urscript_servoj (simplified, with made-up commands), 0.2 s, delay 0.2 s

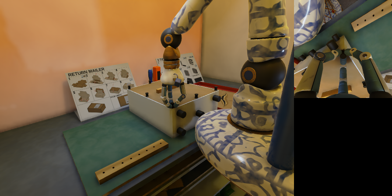R joints 18 2 47 138 -3 41 3, 311 134 168, 0 0 -100, 88 47 0, 9, tips 0 -13 146, 12 6 146, -10 7 146. Torso joints 584. Base. Camera -130 567 434, 76 -54 -35, -60 -80 -7
servoj([0.3136, 0.0367, 0.8188, 2.4015, -0.0452, 0.7166, 0.0501])
rq_move(238)
set_thumb([0.000, -0.013, 0.146])
set_index([0.012, 0.006, 0.146])
set_middle([-0.010, 0.007, 0.146])
set_torso([0.584])
set_base([0.000, 0.000, 0.0000])

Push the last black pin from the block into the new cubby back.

servoj([0.3232, -0.0231, 0.8106, 2.3786, 0.0195, 0.7799, -0.0154])
rq_move(209)
set_thumb([0.000, -0.023, 0.146])
set_index([0.020, 0.012, 0.146])
set_middle([-0.021, 0.012, 0.146])
